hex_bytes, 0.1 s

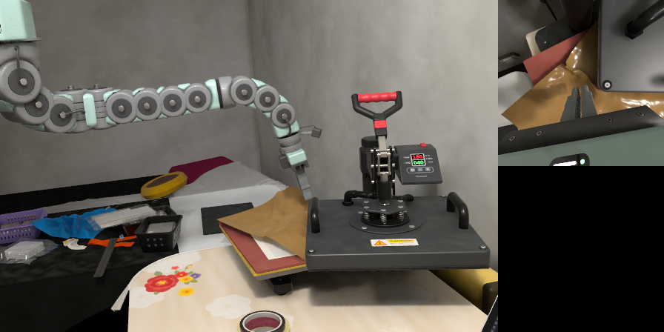R 134 448 1430, 24 97 5, 10 3 -99, 6. Base. Camera 1382, -2 24 97, 100 8 0

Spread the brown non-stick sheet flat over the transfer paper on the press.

7878227BF7F77A682EBAB800800800
